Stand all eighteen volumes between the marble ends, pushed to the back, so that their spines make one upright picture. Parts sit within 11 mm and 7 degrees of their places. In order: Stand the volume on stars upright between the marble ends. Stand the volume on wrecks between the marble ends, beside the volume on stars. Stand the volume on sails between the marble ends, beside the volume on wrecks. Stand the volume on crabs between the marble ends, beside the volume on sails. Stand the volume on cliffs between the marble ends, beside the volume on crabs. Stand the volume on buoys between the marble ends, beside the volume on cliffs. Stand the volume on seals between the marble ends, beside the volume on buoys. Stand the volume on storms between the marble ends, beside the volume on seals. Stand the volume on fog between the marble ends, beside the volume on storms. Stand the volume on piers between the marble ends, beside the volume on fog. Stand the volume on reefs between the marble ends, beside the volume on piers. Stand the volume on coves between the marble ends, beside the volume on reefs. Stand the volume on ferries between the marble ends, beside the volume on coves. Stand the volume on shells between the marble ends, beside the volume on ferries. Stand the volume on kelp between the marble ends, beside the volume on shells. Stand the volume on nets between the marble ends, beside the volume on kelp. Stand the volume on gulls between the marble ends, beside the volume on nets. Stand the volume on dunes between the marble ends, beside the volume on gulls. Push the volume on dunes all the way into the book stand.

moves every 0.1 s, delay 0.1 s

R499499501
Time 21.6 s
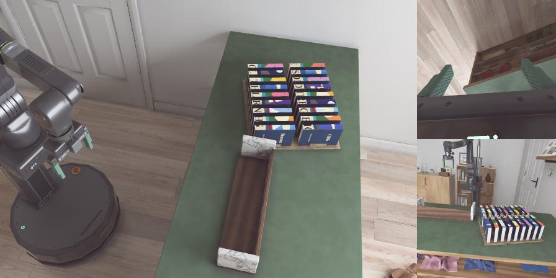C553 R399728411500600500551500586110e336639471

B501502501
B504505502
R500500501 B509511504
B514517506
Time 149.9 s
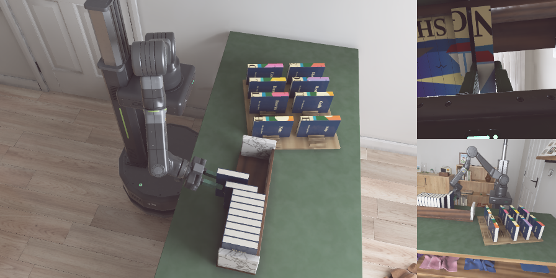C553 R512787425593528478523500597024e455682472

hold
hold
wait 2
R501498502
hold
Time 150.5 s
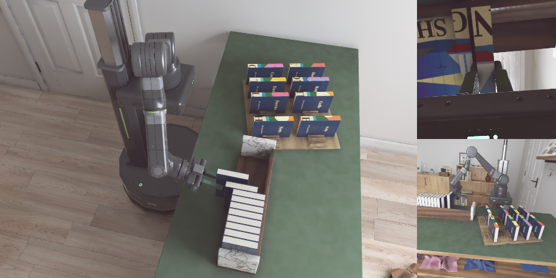C553 R512787425593528478523500597024e455682472

hold
R500499501
hold
R500500500499500499500
R501503495
R503507490499500499500
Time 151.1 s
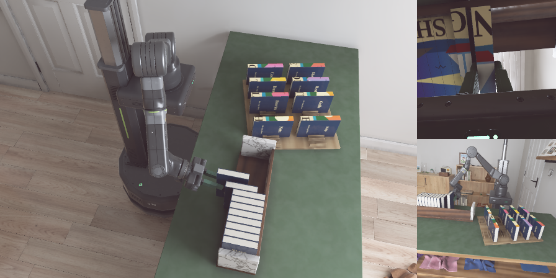C553 R512788425593528477523500597024e455683472

R508506490
R511503493499501499500
R513501496
R513501496
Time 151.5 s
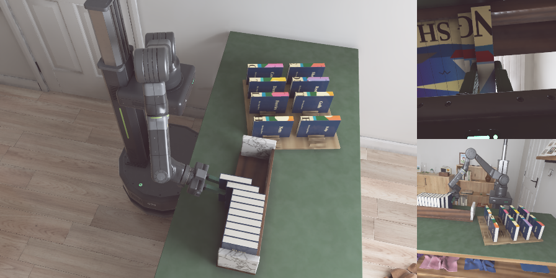C553 R515790421594527478523500597024e457686469

R513501496
R511501497
hold
hold
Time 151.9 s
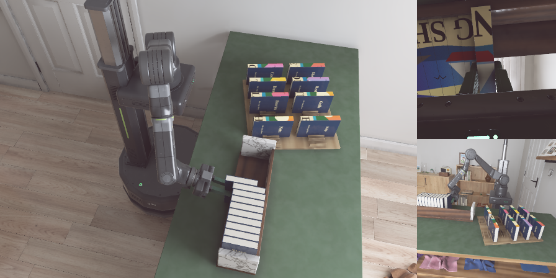C553 R520791420594527478523500597024e460688469

hold
R502500499499501501510
R502500499499501501509
hold
R501501499500501500500
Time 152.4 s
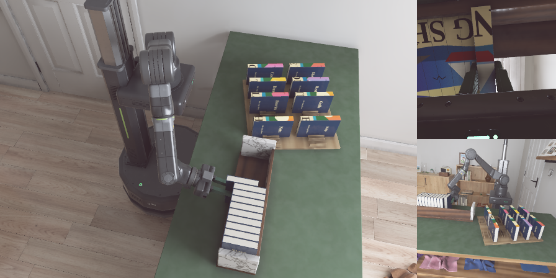C553 R520791420594527478523501597033e460688469

R495498501
R486493504500500502500
R476486507500500504500
R469478509500500505500
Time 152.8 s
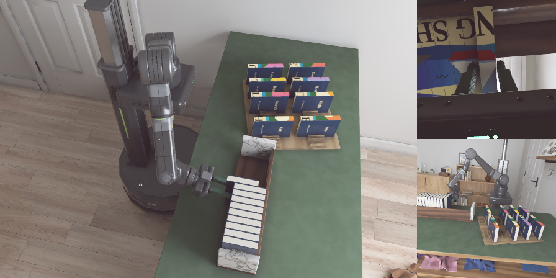C553 R518790420593528477524501597033e459686470

R474470512500499506500
R485460515501499508500
R500460523501498510500
R513468534501498511500
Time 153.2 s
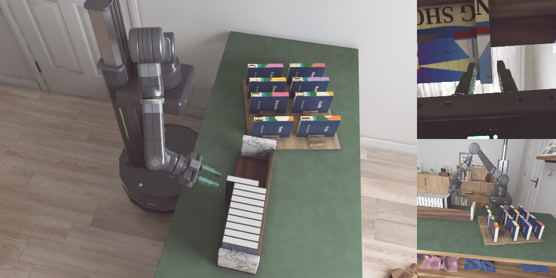C553 R507778424590536478523502597033e454672480

R522480542502498512500
R528491545502498512500
R531498546501498512500
R532500546501499513500
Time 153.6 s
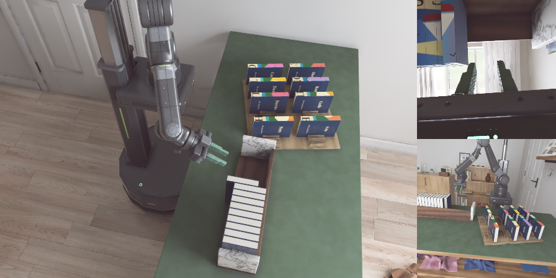C553 R516768441583552481520504598033e462656499

R532501545502498513500
R533501545502498514500
R533502544502498514500
R534503544502498515500
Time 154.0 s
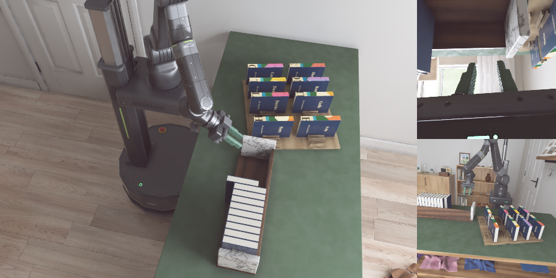C553 R530769460572568484517505598033e472648515

R533504543502498515500
R534504542501498515500
R534503541501498516500
R535503541502498516500
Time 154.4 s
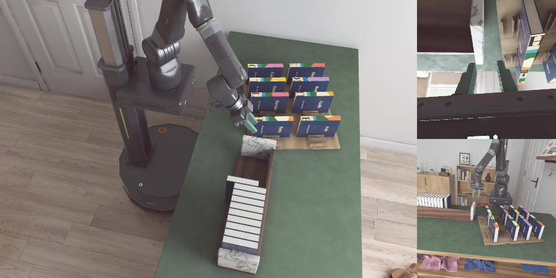C553 R545771478556582488513505599033e483645529

R534503541502499516500
R534504540502499516500
R534504540501498516500
R534503540501498516500
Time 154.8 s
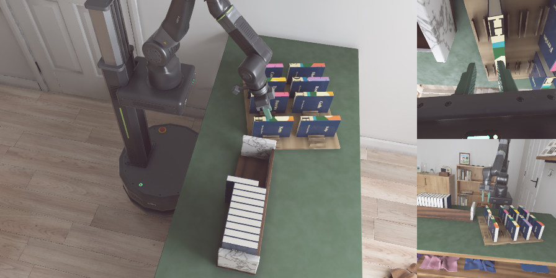C553 R560772495535593492509505600033e494647539

R533502541502499516500
R533503541502499516500
R533503540502498516500
R534502540503498516500
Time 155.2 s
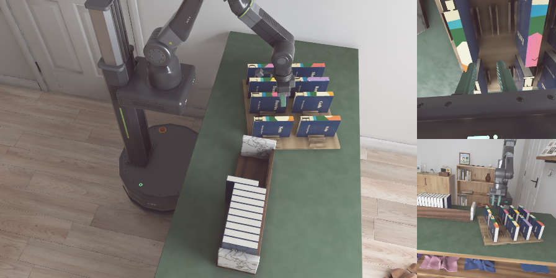C553 R575774512511599495505505600033e508653547

R534501541503498516500
R533501541502498515500
R533501541502498513500
R533500541502498511500
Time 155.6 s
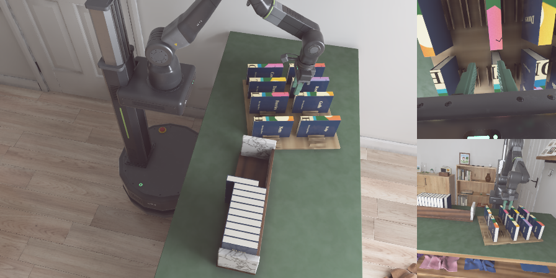C553 R591774529487599498501502600033e525665554

R534500541501499508500
R534499541501499505500
R529498536501500503500
R520498527
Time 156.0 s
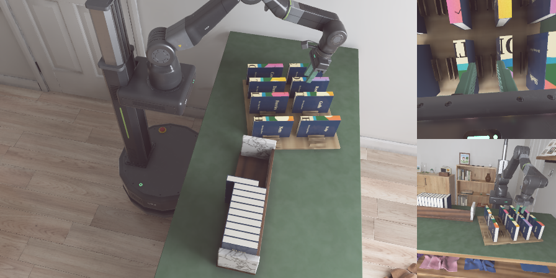C553 R606774547475597499499501600033e538679562

R511499516
R504499506
hold
hold
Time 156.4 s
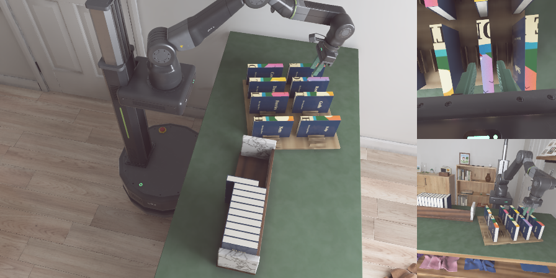C553 R612774555473596500500500600033e542685566

hold
hold
R498499498
hold
R498499498
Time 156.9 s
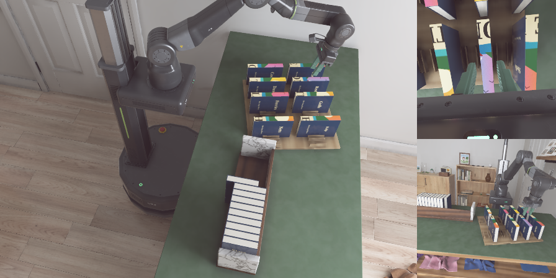C553 R612774555473596500500500600033e542685566

hold
hold
hold
R499513500500500501500
R499526500
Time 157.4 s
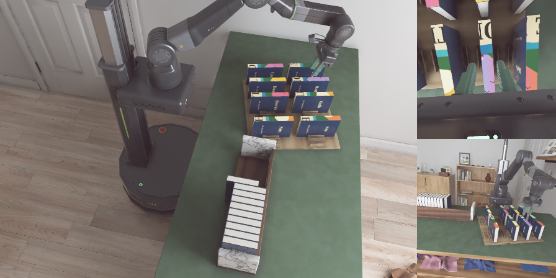C553 R612774554474596500500500600033e542684566

R499532500
R499529500
R498524499
R499517499
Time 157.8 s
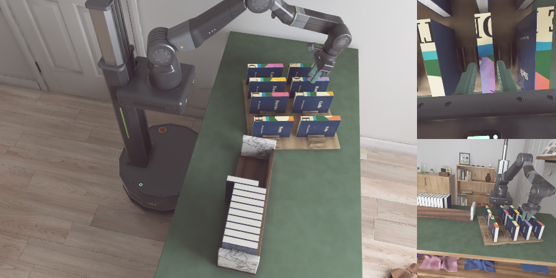C553 R612786554472596500500500600033e545690566

R499509499500500500500
R499503500
hold
hold
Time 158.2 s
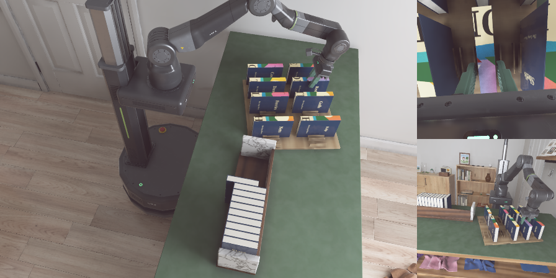C553 R612792554472596500500500600033e547693566

R499499499500500500467
hold
R499499500
hold
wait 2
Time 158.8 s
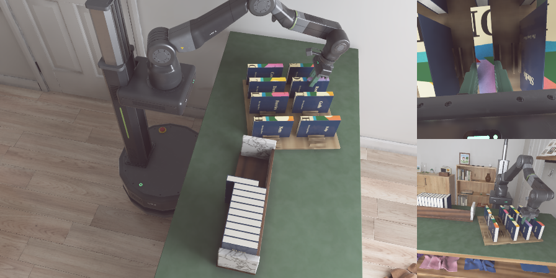C553 R612791555472596500500500600024e547693566

R499497499
R499487499
R499474499
R498458499500500497500
R497447497500500495500
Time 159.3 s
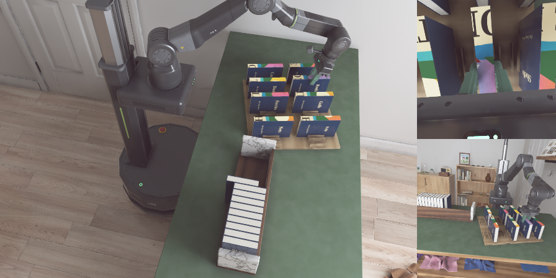C553 R612787554472596500500500600024e545690566

R493443493499501491500
R488447487499502489500
R481454479499502487500
R475462471498502485500
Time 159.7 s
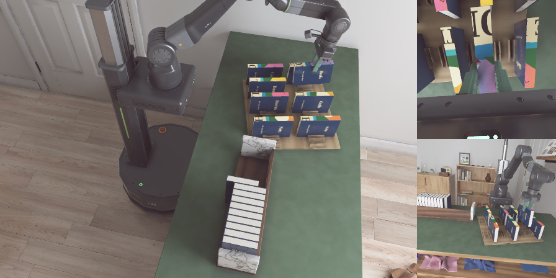C553 R610765552484599499501501600024e533673564

R469473465498502484500
R466481461498502484500
R465485460498501484500
R465485461498502484500
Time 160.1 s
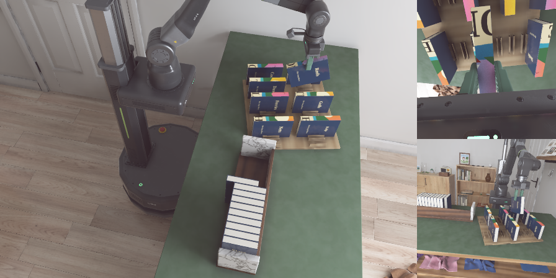C553 R599753540505600497504503600024e512654559

R464485461498502484500
R464485460498502484500
R464485460498502485500
R465485461498502485500
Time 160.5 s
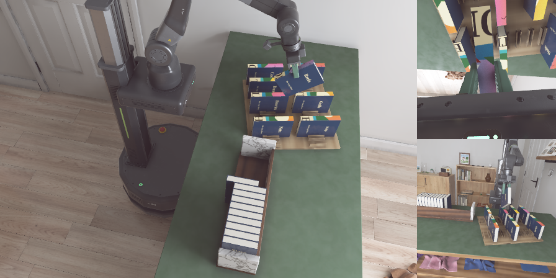C553 R582747520532595493508505600024e490643554

R465486461498502484500
R464487460498502484500
R463490459499502485500
R464494459499502486500
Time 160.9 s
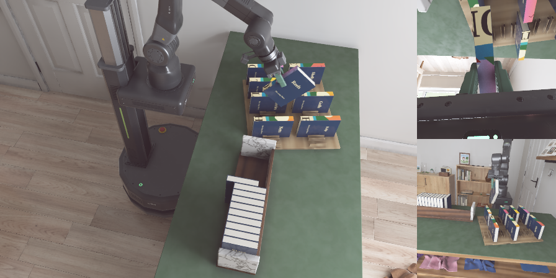C553 R567742504553584489512505599024e473638552

R464499458498502488500
R465503458498502489500
R466508459499501490500
R466511459499501490500
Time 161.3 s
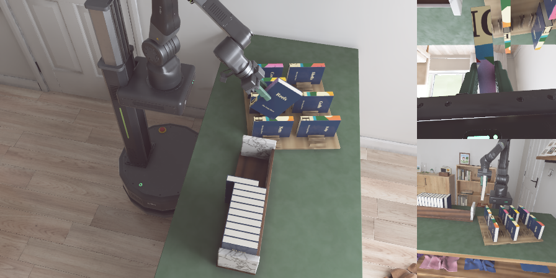C553 R551741486567573486516504599024e466638548

R467515459498501491500
R468518460498501492500
R469521461499501493500
R469523462499501494500
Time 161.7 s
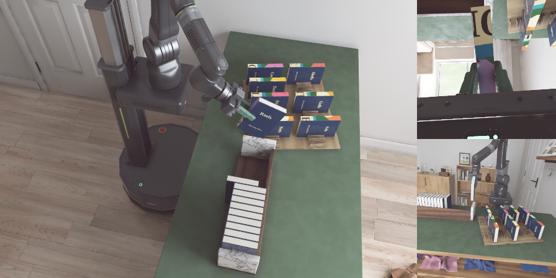C553 R537748468576563484518504598024e467640534

R470525463499501494500
R472527464499501494500
R475530464499501492500
R477534466499501490500
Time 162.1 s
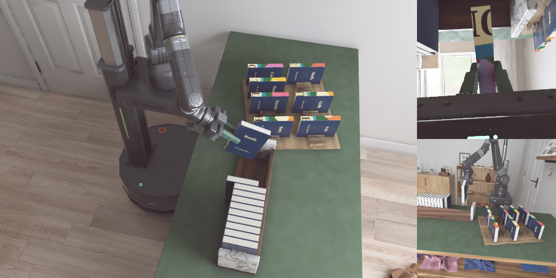C553 R524759451581556482519503598024e465648513

R480537469498502488500
R484539472498502487500
R488540476498502487500
R491537479499502487500
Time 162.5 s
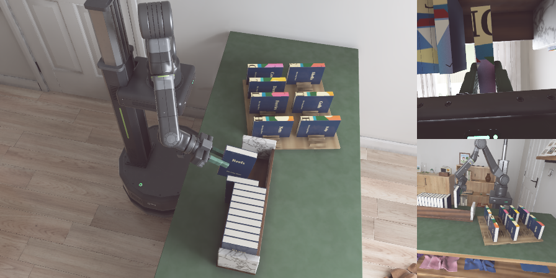C553 R516775437589541480521502598024e460665488

R494525487499501491500
R497512494499501495500
R499503499
R499500500500500499500
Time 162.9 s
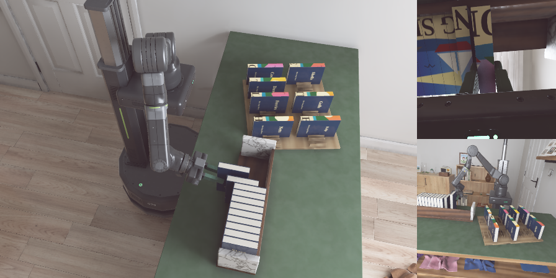C553 R513787431593528478523501597024e456680473

hold
R500499501
hold
hold
R500498502
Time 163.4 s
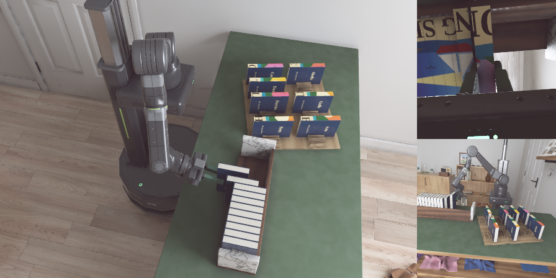C553 R513788430593528478523500597024e455681473

R501498503
hold
hold
hold
R502503495
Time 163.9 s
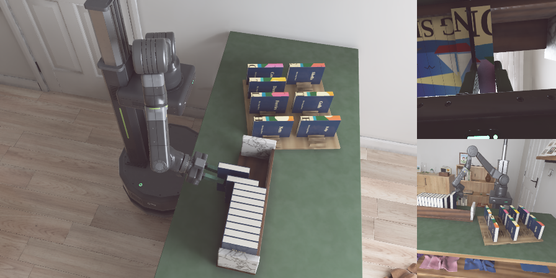C553 R513787431593528478523500597024e456681473

R504507490
R508507490
R511504493499501499500
R513501496
